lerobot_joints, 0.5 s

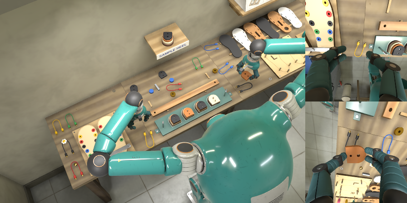R joints 70 98 -51 133 95 -81 39, 358 -319 113, 2 -1 -100, 96 27 2, 42, tips 0 -31 145, 12 28 147, -12 29 146. L joints 78 95 -53 130 -81 87 -35, 371 303 143, 0 0 -100, -3 -100 0, 48, tips 0 33 146, 12 -32 147, -12 -32 147. Torso joints 436. Base. Camera -216 453 1475, 44 -17 -88, -46 -88 -6
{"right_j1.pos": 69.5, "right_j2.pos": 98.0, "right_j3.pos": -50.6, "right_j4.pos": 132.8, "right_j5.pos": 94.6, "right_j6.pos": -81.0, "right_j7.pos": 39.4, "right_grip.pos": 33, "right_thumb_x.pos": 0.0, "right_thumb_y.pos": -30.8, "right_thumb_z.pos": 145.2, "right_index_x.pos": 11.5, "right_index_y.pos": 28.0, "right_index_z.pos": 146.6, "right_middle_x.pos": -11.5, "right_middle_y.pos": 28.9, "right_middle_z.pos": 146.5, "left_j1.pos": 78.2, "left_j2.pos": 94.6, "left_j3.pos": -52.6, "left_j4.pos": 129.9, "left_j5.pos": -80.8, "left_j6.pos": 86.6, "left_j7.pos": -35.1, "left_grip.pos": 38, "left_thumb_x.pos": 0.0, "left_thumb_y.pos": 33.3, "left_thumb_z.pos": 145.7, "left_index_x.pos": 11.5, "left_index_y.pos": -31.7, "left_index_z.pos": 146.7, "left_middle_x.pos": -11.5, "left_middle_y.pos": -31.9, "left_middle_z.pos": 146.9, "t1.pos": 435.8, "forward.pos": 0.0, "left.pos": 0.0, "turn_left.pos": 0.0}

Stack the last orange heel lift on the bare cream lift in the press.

{"right_j1.pos": 83.3, "right_j2.pos": 67.1, "right_j3.pos": -53.8, "right_j4.pos": 135.5, "right_j5.pos": 90.8, "right_j6.pos": -96.4, "right_j7.pos": 80.8, "right_grip.pos": 22, "right_thumb_x.pos": 0.0, "right_thumb_y.pos": -21.0, "right_thumb_z.pos": 143.0, "right_index_x.pos": 11.5, "right_index_y.pos": 21.1, "right_index_z.pos": 145.0, "right_middle_x.pos": -11.5, "right_middle_y.pos": 21.4, "right_middle_z.pos": 144.7, "left_j1.pos": 78.2, "left_j2.pos": 94.6, "left_j3.pos": -52.6, "left_j4.pos": 129.9, "left_j5.pos": -80.8, "left_j6.pos": 86.5, "left_j7.pos": -35.1, "left_grip.pos": 38, "left_thumb_x.pos": 0.0, "left_thumb_y.pos": 33.1, "left_thumb_z.pos": 145.7, "left_index_x.pos": 11.5, "left_index_y.pos": -31.9, "left_index_z.pos": 146.6, "left_middle_x.pos": -11.5, "left_middle_y.pos": -32.4, "left_middle_z.pos": 146.8, "t1.pos": 435.8, "forward.pos": 0.0, "left.pos": 0.2, "turn_left.pos": 0.0}
